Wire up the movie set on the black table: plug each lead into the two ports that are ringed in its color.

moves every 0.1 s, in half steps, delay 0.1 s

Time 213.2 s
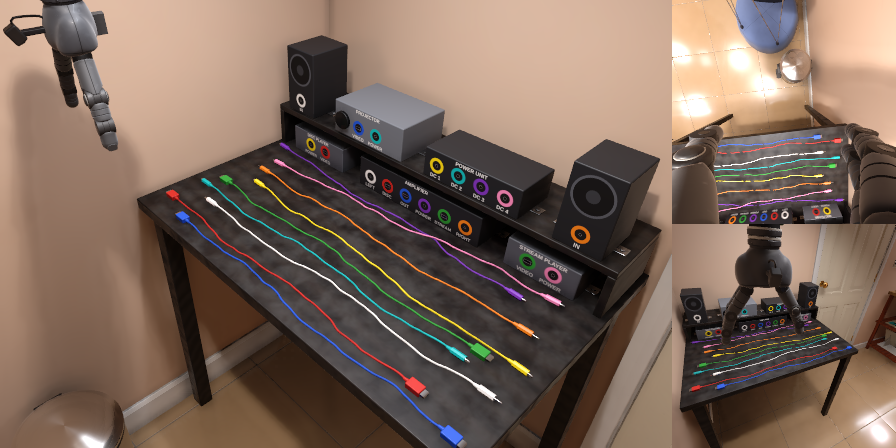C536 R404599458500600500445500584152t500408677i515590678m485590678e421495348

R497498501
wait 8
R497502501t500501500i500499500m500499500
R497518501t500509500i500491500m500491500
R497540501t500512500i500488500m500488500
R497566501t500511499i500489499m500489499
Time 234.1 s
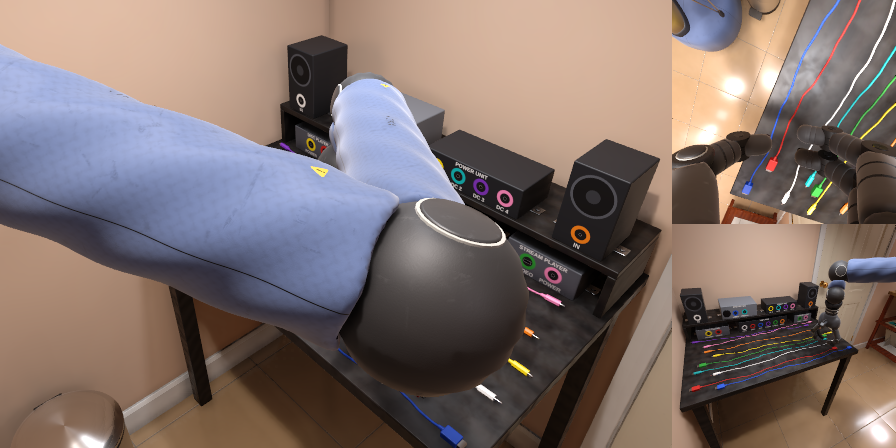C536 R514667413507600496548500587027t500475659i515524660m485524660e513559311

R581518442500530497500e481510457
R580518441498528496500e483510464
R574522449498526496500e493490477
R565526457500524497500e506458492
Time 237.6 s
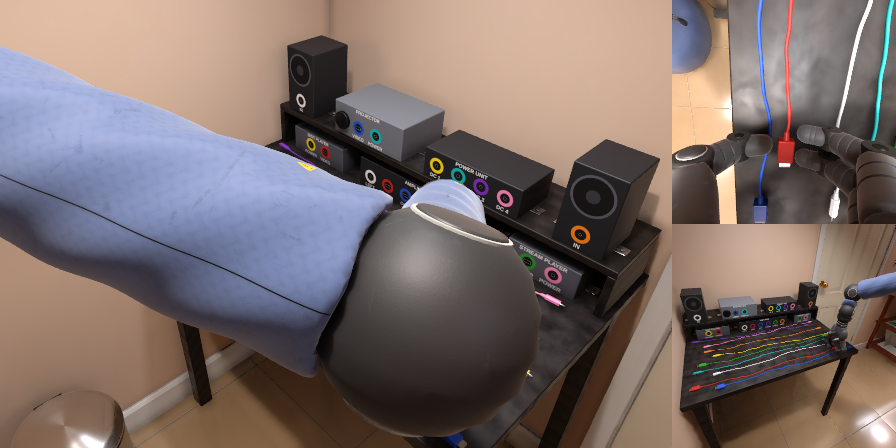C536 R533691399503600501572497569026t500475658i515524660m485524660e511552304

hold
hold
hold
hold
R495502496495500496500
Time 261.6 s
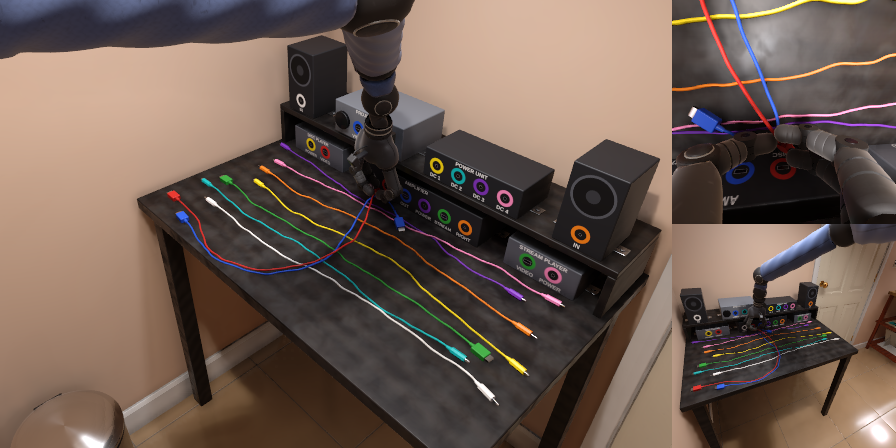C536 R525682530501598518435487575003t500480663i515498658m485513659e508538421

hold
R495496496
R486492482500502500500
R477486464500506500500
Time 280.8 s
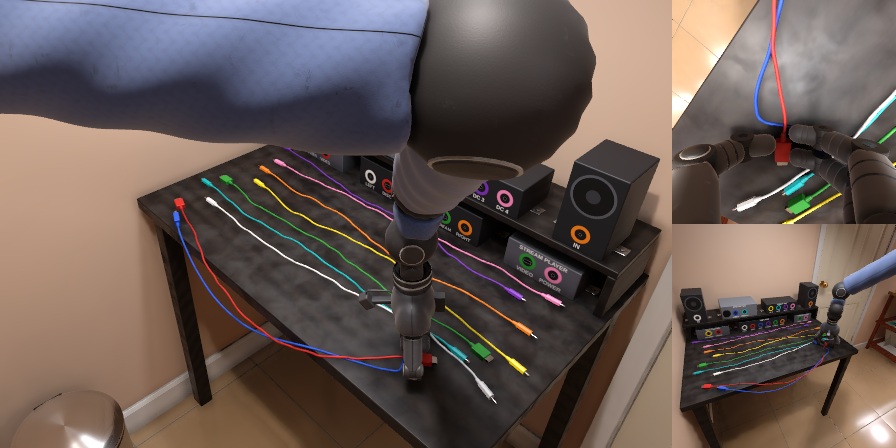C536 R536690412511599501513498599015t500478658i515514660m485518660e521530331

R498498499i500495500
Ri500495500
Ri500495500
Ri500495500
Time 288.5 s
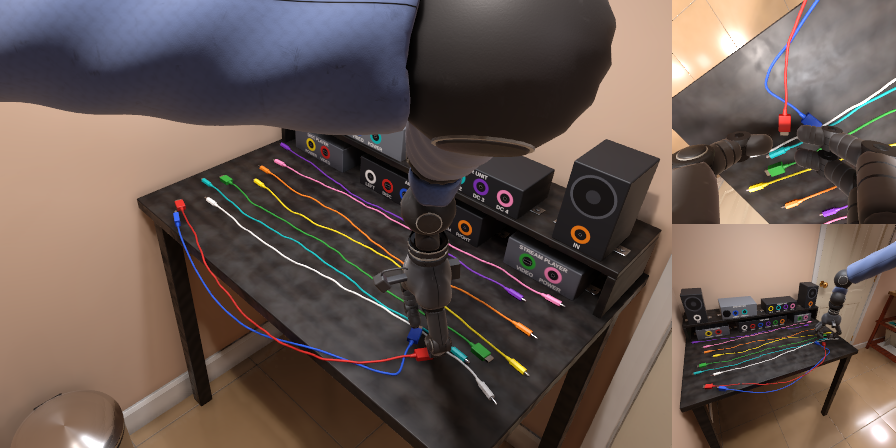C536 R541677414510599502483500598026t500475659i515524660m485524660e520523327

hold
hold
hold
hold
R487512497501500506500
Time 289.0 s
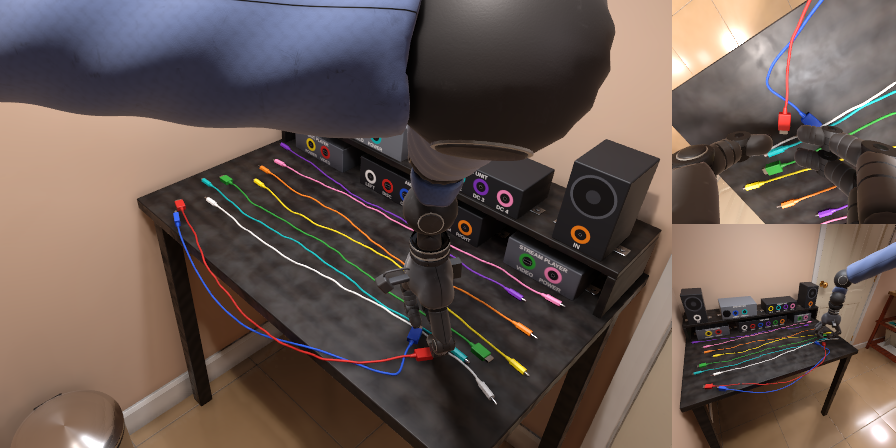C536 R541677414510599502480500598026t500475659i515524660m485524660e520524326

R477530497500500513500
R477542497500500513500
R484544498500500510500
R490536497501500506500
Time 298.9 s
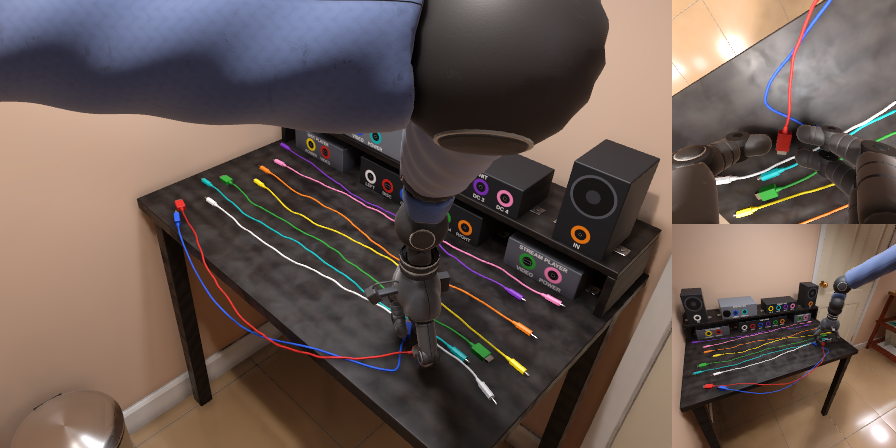C536 R536681415505600504480497598027t500474658i515524660m485524660e520523327

R500468497498502499500e497502490
R497484500
hold
hold
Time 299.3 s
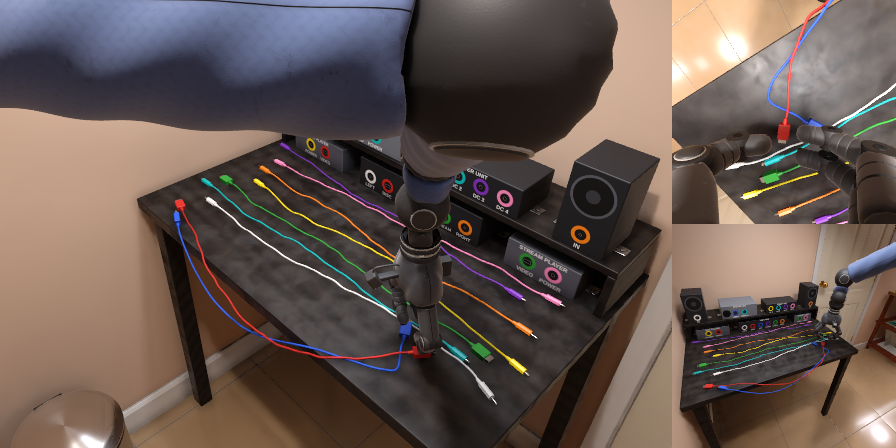C536 R536675415506600503481498598027t500474658i515524660m485524660e520523325

R498498499
hold
hold
R497508498503502502500t500501500m500499500e504496514
R497520498506506505500e503500510
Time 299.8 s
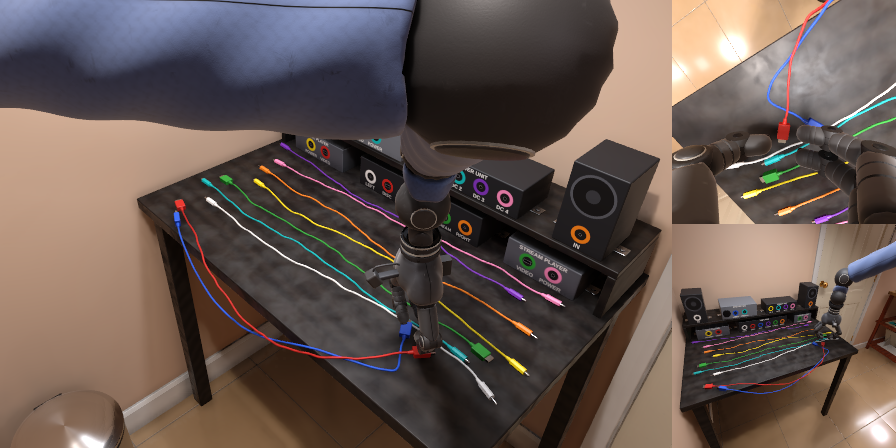C536 R536675415506600503481498598027t500474658i515524660m485524660e520523325

R497534498509508507500e502508507
R497546498511510509500e502520501
R497540498509508507500e502518507
R497534498
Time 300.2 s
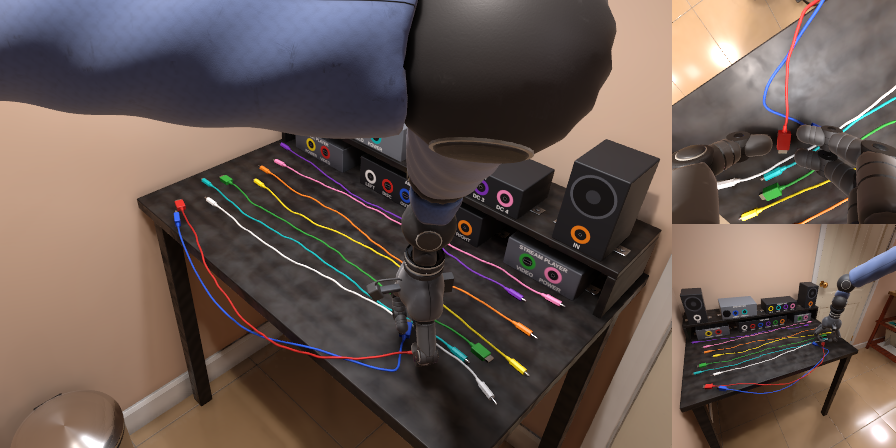C536 R535684414500600510488491599026t500475658i515524660m485524660e520525326

R497522500
R497514498502500501500
R499508492
R500502484
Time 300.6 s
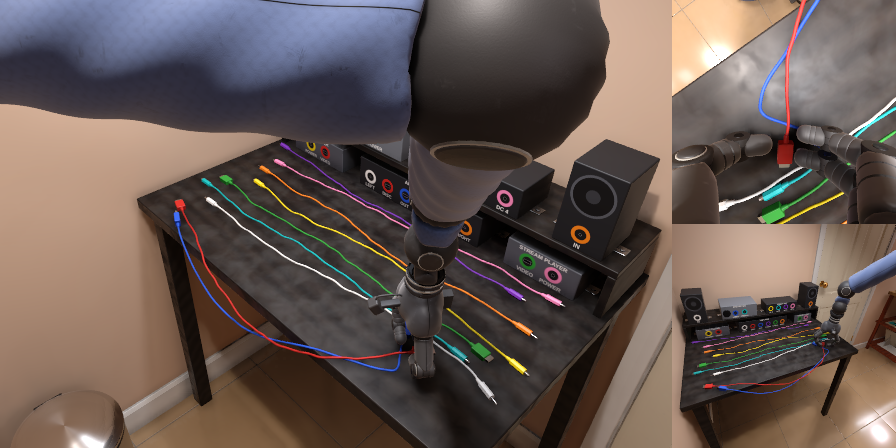C536 R535690414499599511488489599026t500475658i515524660m485524660e520526327

R501498480497500498500
R501498480491500498500
R499500482488500499500
R500500484488500499500
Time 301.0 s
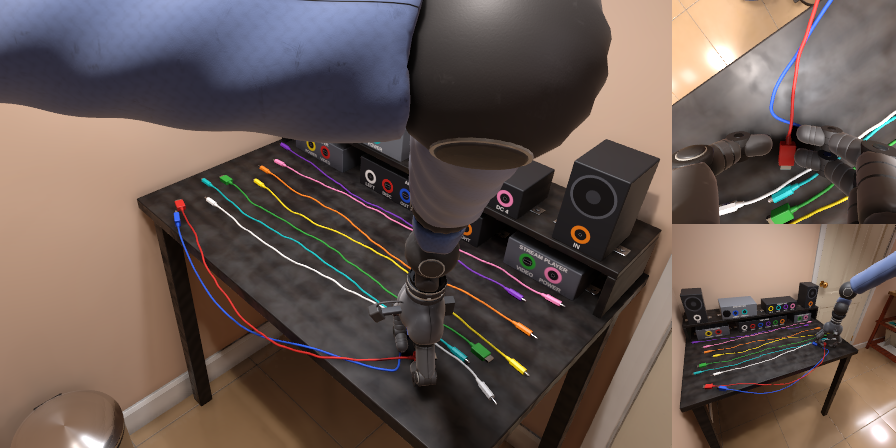C536 R535690411500600508488492599026t500475658i515524660m485524660e521525328

R497500490492500494500
R497500498499502489500
R496496499500502487500e500504500
R496494499501500488500
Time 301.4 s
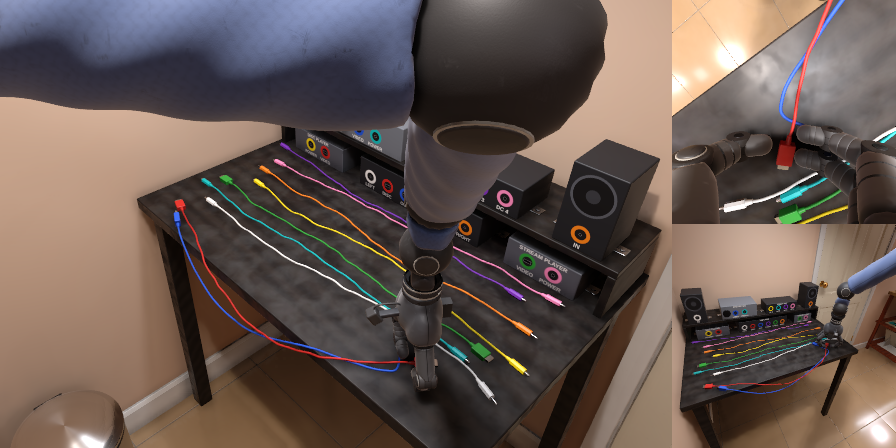C536 R536691408504600503489497599026t500475658i515524660m485524660e521525330

hold
R497498500500500497500
hold
hold
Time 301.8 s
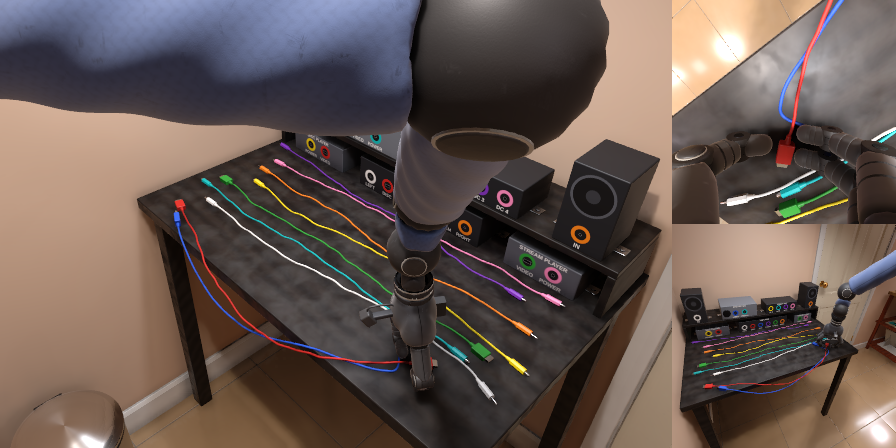C536 R535690408510599504488497599026t500475658i515524660m485524660e521525329

R498496499
hold
hold
hold
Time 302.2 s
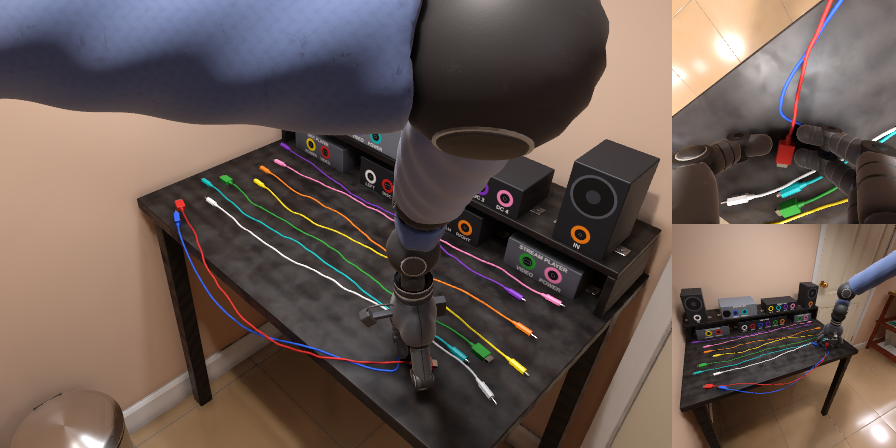C536 R536690408510599504489497599026t500475658i515524660m485524660e521525329

R497500500
R497502500
R498504499
R498504499
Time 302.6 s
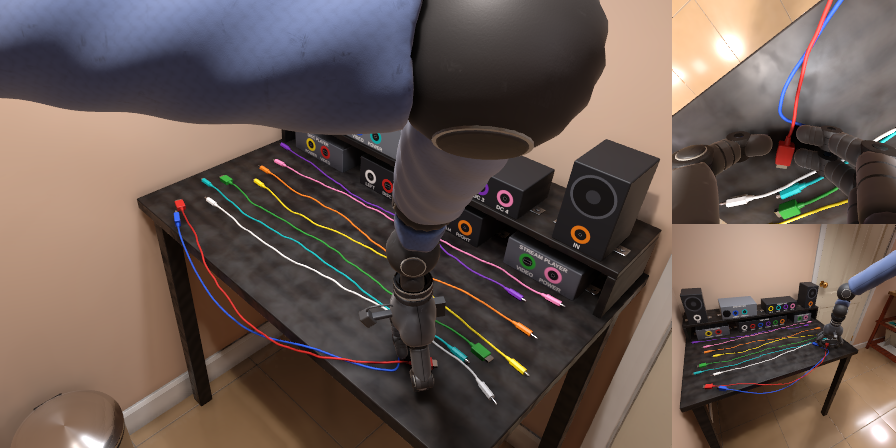C536 R535691408510599504489497599026t500475658i515523659m485524660e521525329

R498496499
hold
hold
hold
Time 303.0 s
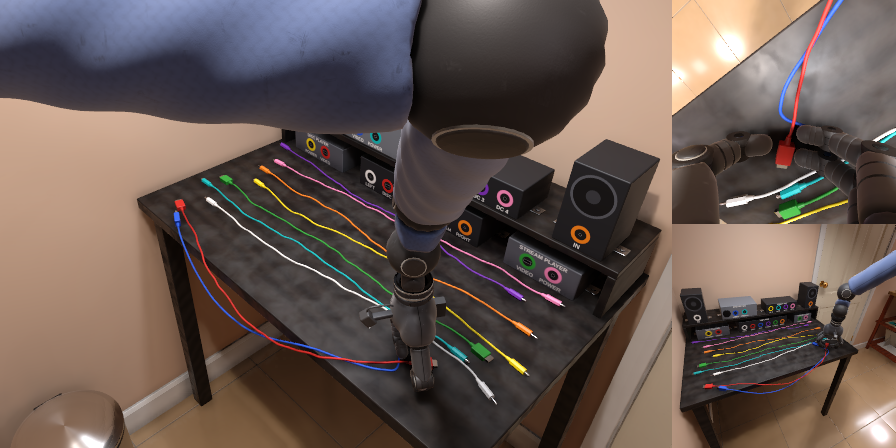C536 R536691408509599504489497599026t500475658i515523660m485524660e521525329

hold
hold
hold
R498500499
hold
Ri500501501
hold
Ri500501502
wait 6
R500500500
hold
hold
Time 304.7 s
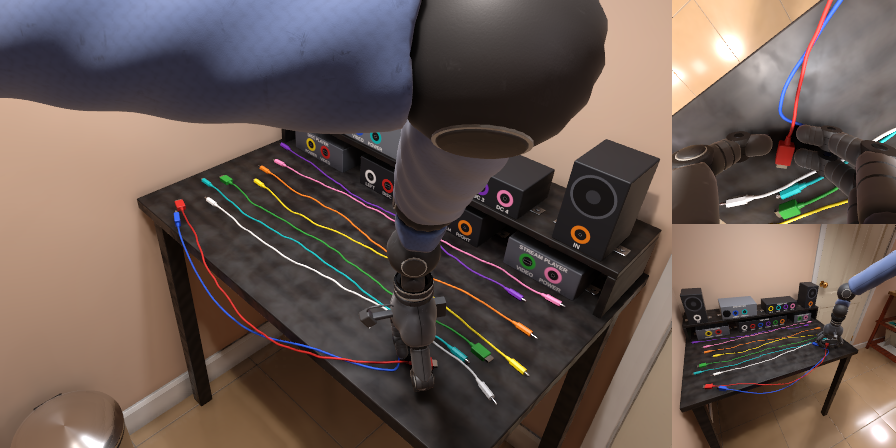C536 R536691408509599504489497599026t500475658i515523660m485524660e521525329

R500500497
Rt500504500i500497501m500496500
Rt500505500i500495500m500495500
Rm500495500
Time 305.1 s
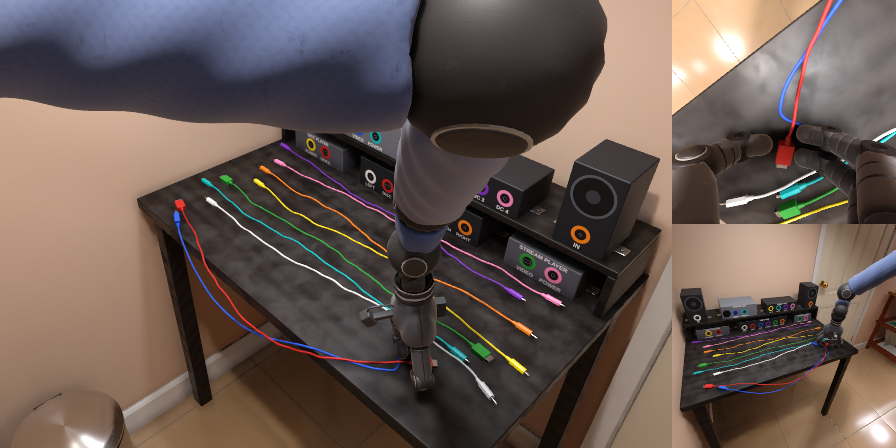C536 R536691408509599504488497599023t500477658i515523660m485522660e521525329

Rt500503500i500501500m500495500
Rt500503500i500502500m500495500
Rm500499500
Rt500504498i500495499m500496498
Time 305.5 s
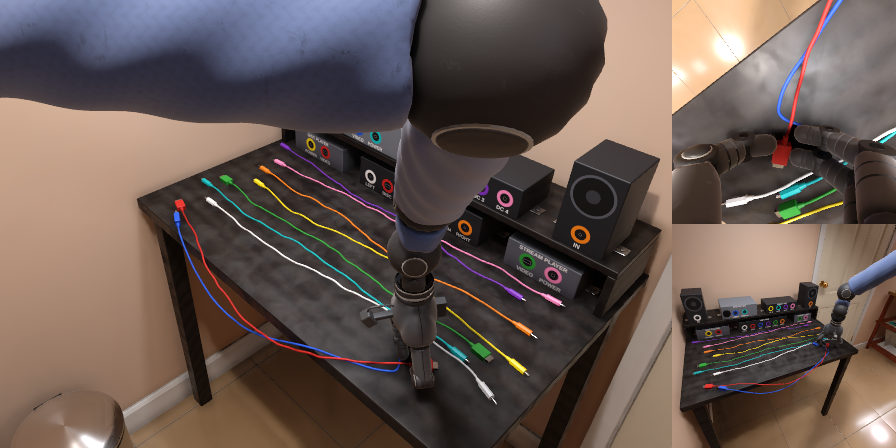C536 R536691408509599504489497599016t500481659i515521659m485517661e521525329

Rt500510494i500489497m500490495
R498498499t500514491i500485494m500486492
R497492500t500515491m500485493
R497484500i500491496m500484492
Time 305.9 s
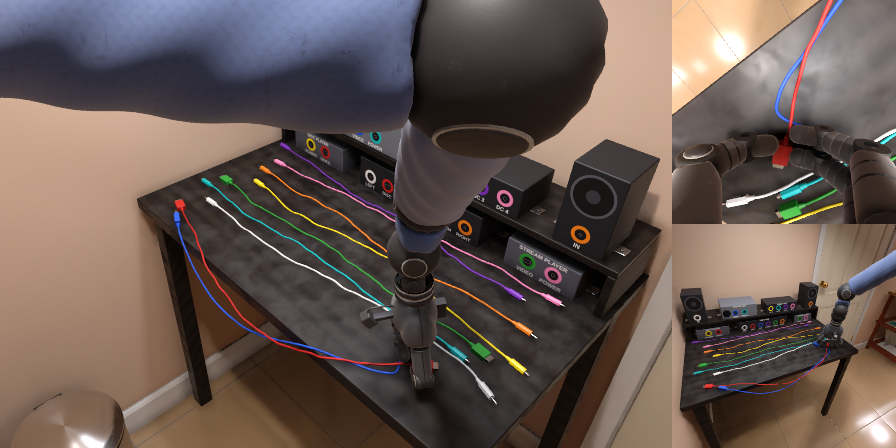C536 R536691408510599504489497599010t500482658i515513657m485517660e521525329

R497474500t500515491
R498468499t500515491i500493497m500482492
R498470499t500515491
R498476499
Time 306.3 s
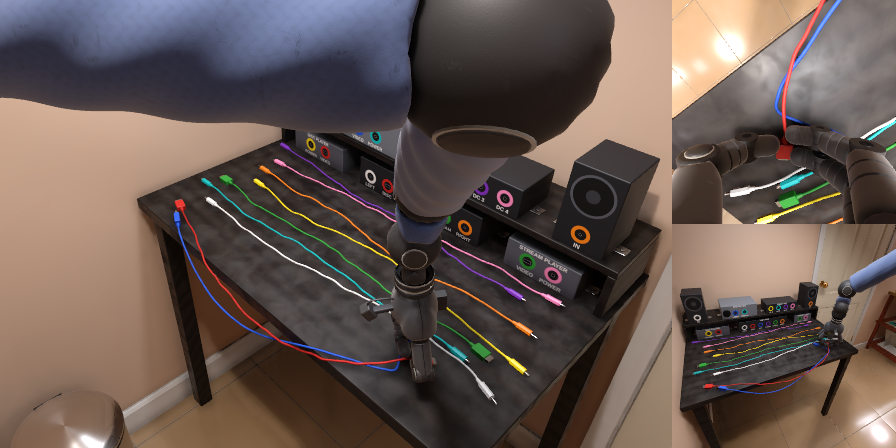C536 R536686408510599504489497599008t500484658i515511657m485518662e520523327

R497486500t500516491i500492497m500480490
hold
hold
Rt500517490i500491496m500479489
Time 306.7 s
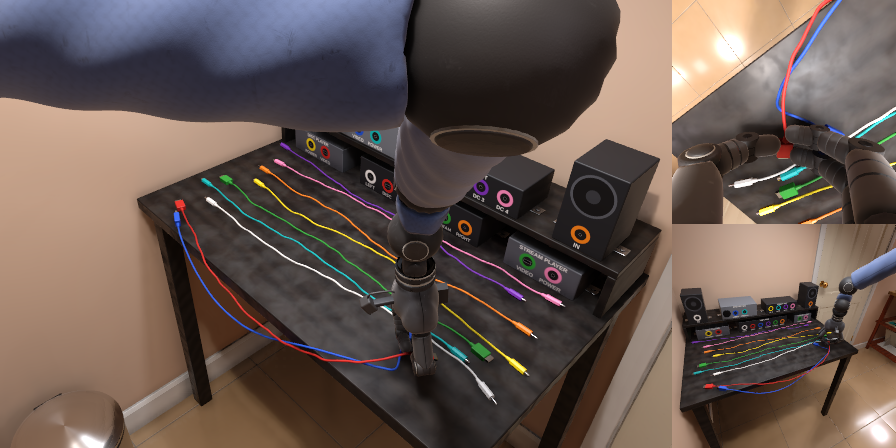C536 R536683408510599504489497599007t500484659i515510658m485518663e520522325

R498500499
R498510499
R497520500e505514519
R499522502t500517489i500490495m500478488e505518519
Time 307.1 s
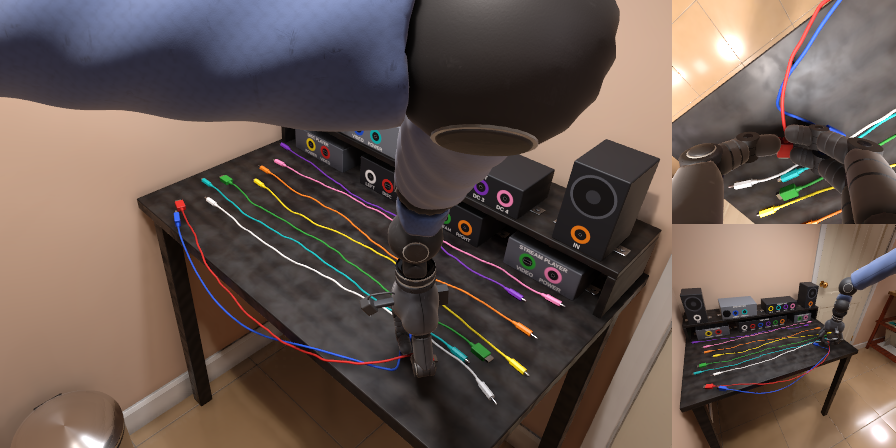C536 R536685408510599504489498599007t500485659i515510659m485518664e520522326

R499518502e503512515
R498514499e503510515
R498512499e504504518
R500508497
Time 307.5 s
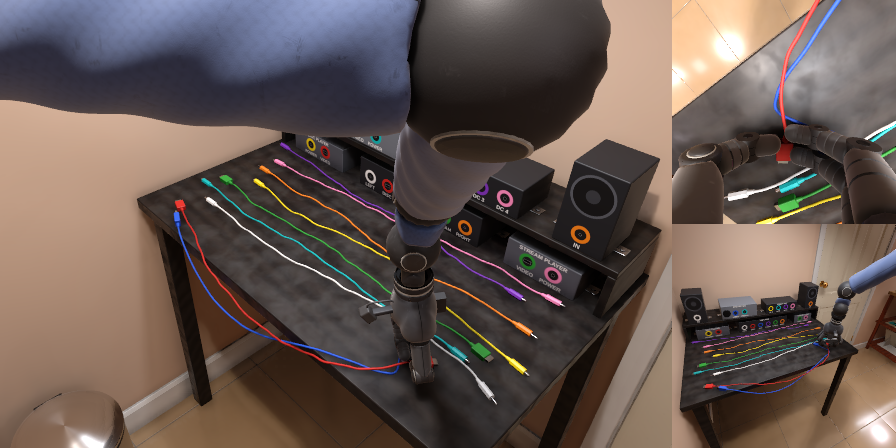C536 R536689409510599504488497599006t500485659i515509660m485518663e521525328

hold
R498506499500500500500
hold
hold
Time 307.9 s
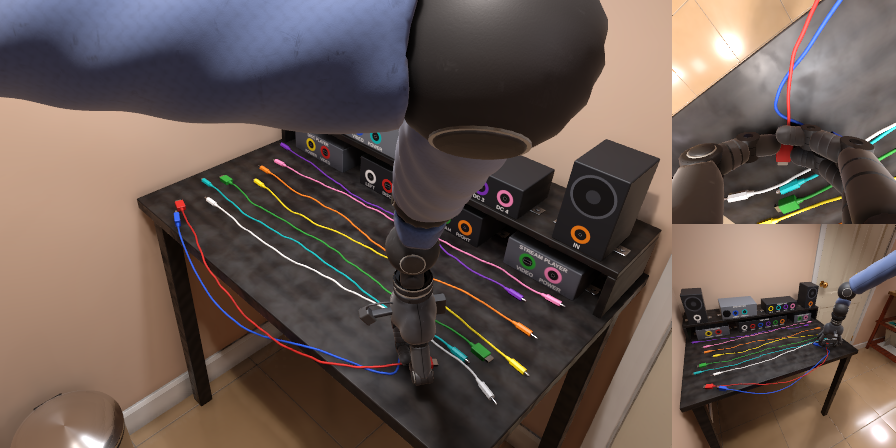C536 R536689409510599504489497599002t500485659i515501654m485519663e521525328

R500498500500500500500
hold
hold
hold
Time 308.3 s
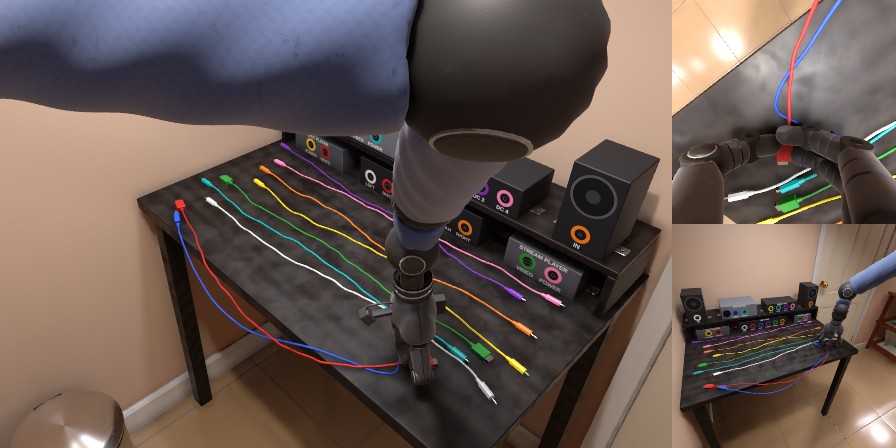C536 R536689409511599505489496599002t500485659i515501654m485519664e520524328

R497496500500500500500
hold
Rm500476486
hold
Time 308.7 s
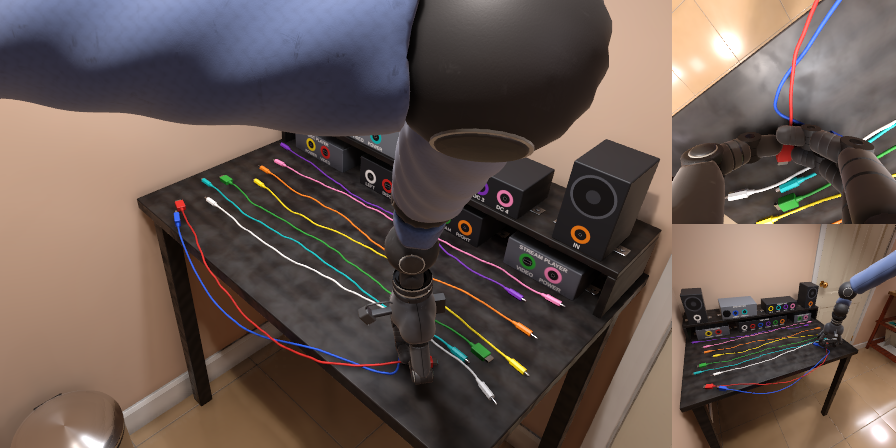C536 R536689409511599505489496599001t500487658i515501654m485520665e520524327

R498500499t500509495i500499500m500481490
Rt500501500i500499500m500494497
Rt500497502i500501500m500500499
Rt500495502i500502500m500502499
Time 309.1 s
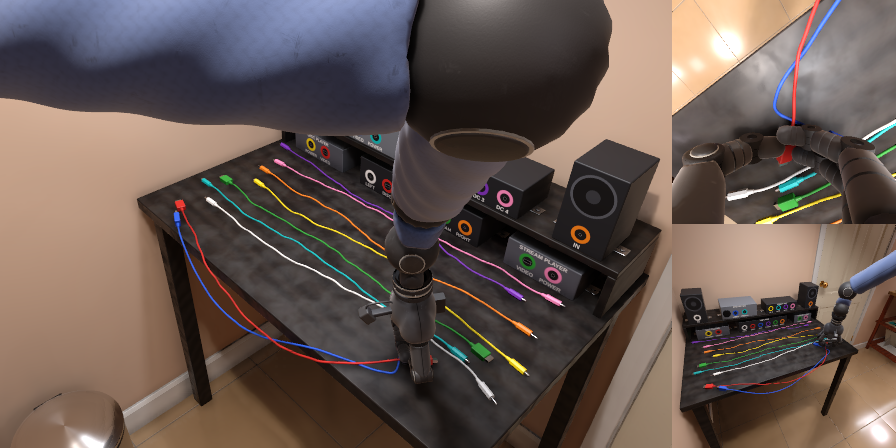C536 R536689409511599505488496599000t500490655i515501654m485521666e520524327

Rt500495501i500504500m500504499
Rt500495501i500506501m500505500
Rt500489501i500517503m500508497
Rt500491501i500517504m500503496
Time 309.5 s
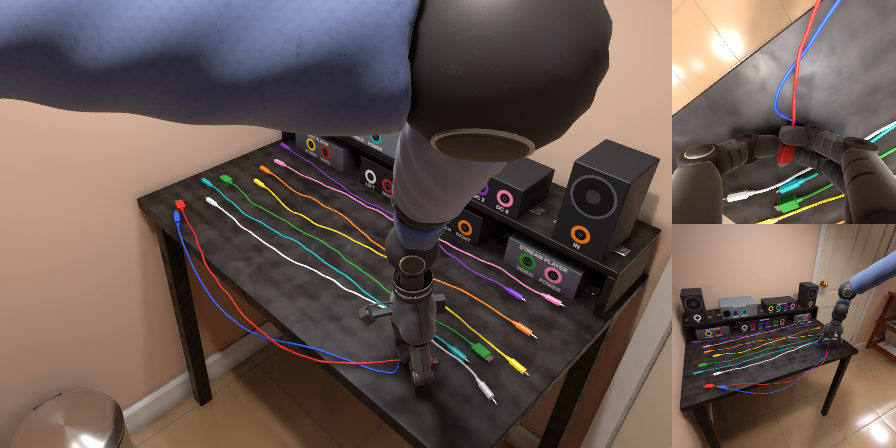C536 R536689409510599505489496599008t500484657i515505654m485524665e520524327

Ri500514504m500499497
Rt500498501i500507503
Rm500498499
Ri500502501m500498499
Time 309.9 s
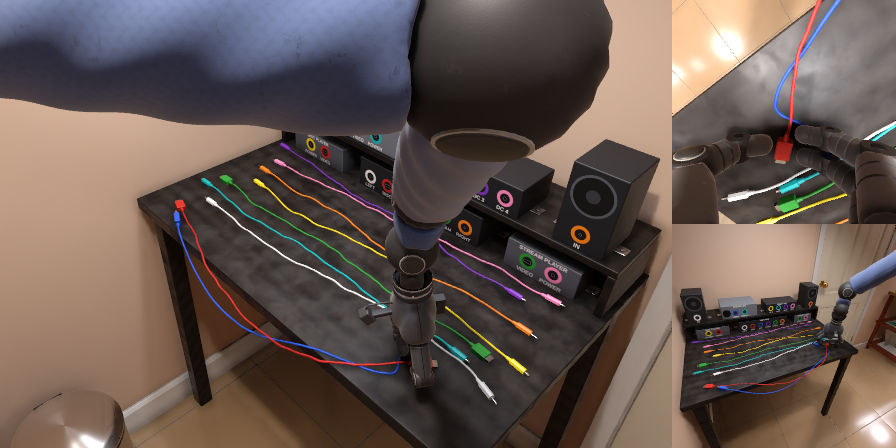C536 R536689409510599505489496599027t500475658i515523660m485525661e520524327

hold
hold
R498488499499500502500
R498476499498500503500
R500460500
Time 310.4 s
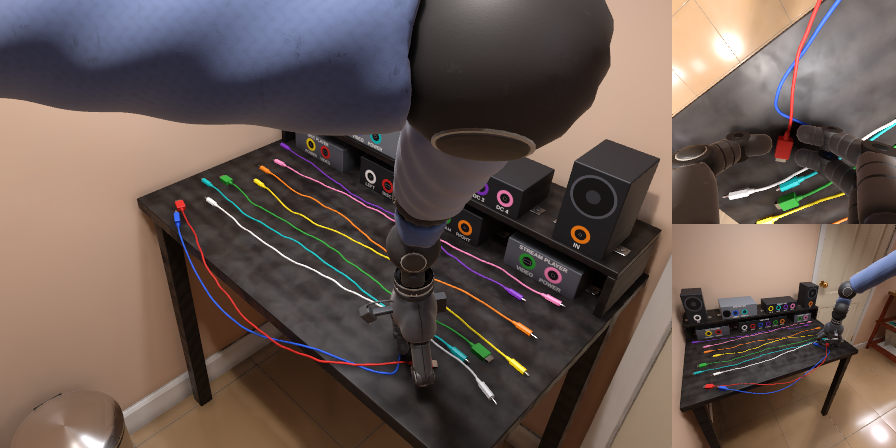C536 R536687409510599504489497599027t500475659i515524660m485524660e520524327

R498450499499500502500
R498458499e497498488
R498472499
R499486502
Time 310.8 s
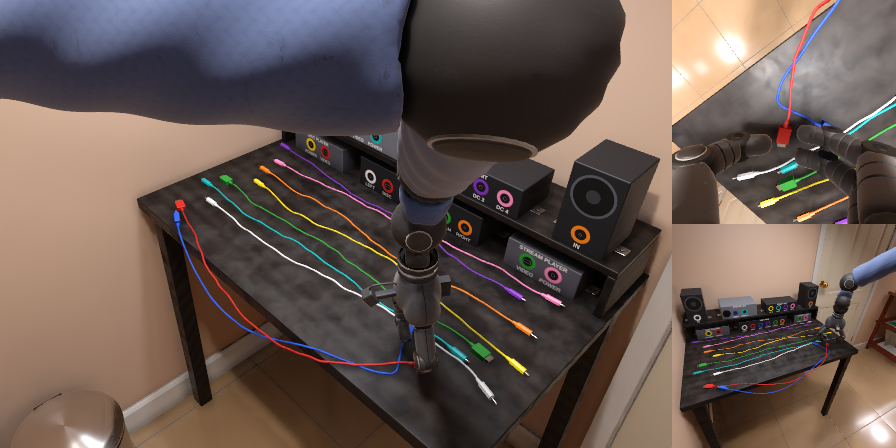C536 R536678408509600504489497599027t500475659i515524660m485524660e519521322

hold
hold
hold
hold
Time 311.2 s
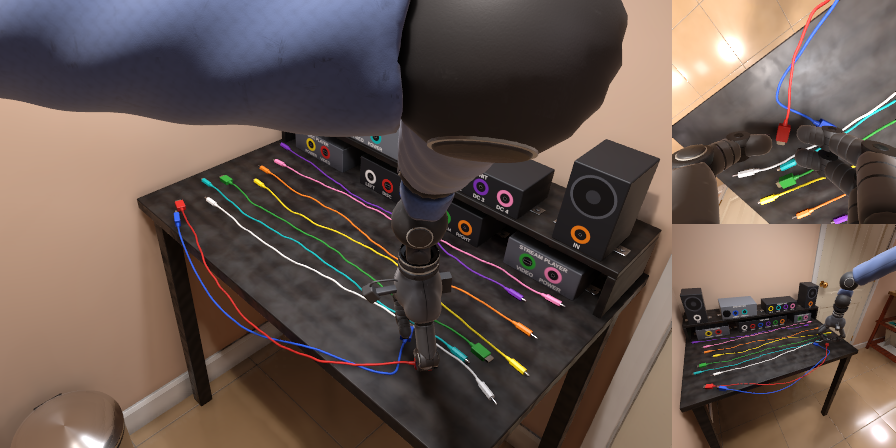C536 R536678409509600504489497599027t500475659i515524660m485524660e519521322

R498496503500492500500
R497496508500486500500
R497496513498478499500
R498498519498470499500
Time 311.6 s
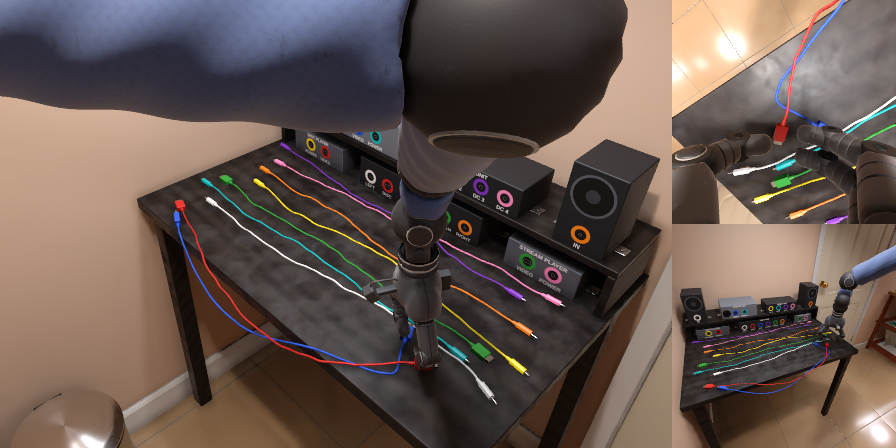C536 R536678410508600504481498598027t500475659i515524660m485524660e519521322

R498498522500466500500e506502525
R497496523500464500500e506504525
R495494522498464499500e506502528
R497496520498464499500e506504525
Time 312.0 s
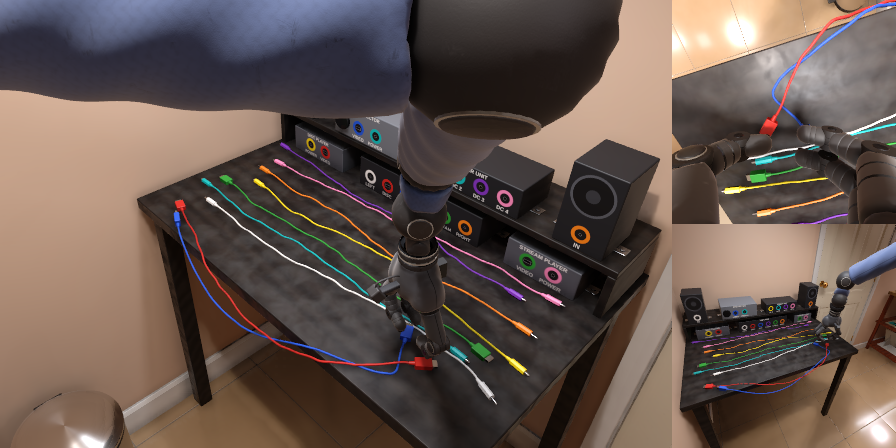C536 R535678415507600505453499588027t500475659i515524660m485524660e520520328

R497498520500464500500e504502524
R497496523500464500500e504498524
R497494523501464498500
R497494523501464498500
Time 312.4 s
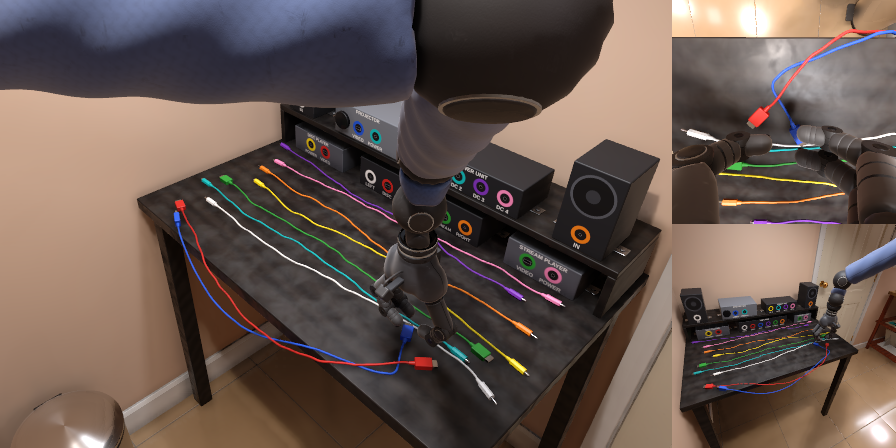C536 R535678420506600507430499572027t500475659i515524660m485524660e521520331

R497496520498464499500
R495498522498464499500
R497496523501464498500
R498496522501466498500
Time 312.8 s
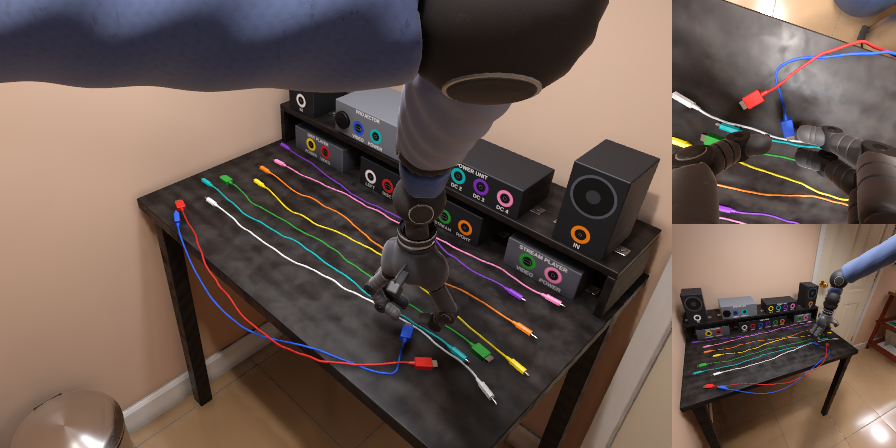C536 R535677425504600509413500550027t500475659i515524660m485524660e522519336

R498496519500468500500e504506521
R498496516500472500500e504510521
R496496512501480498500e503506512
R498498506501488498500
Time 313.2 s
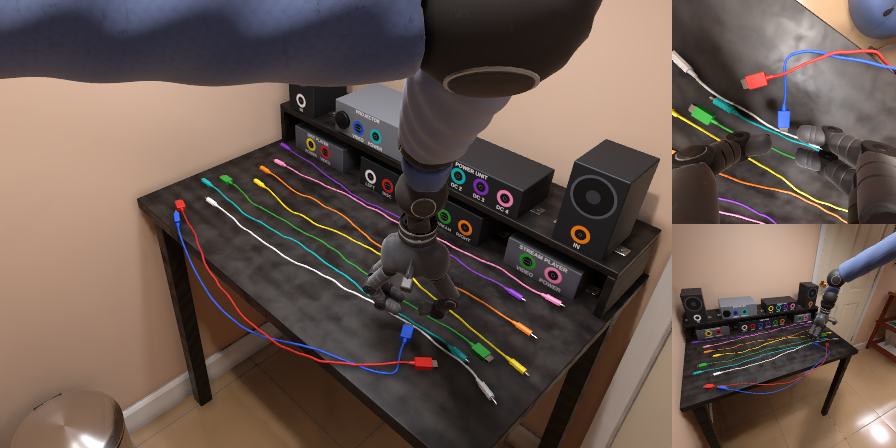C536 R535677429503600509405500530027t500475659i515524660m485524660e522519338

hold
hold
R497496500500500500500
hold
R498496499
